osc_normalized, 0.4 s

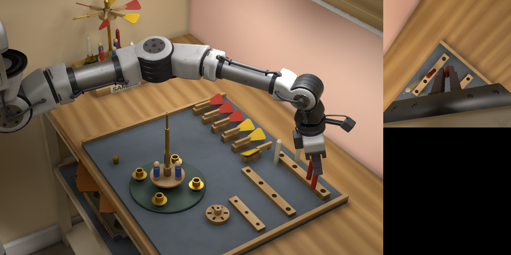R 861 -396 115, 21 -17 -96, -60 -80 1, 12. Base. Camera 69 -1061 973, 43 67 -60, 85 -52 2

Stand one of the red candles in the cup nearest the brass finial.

[-0.287, 0.438, 0.077, 0.003, -0.010, -0.414, 1.00, 0.000, 0.000, 0.000]
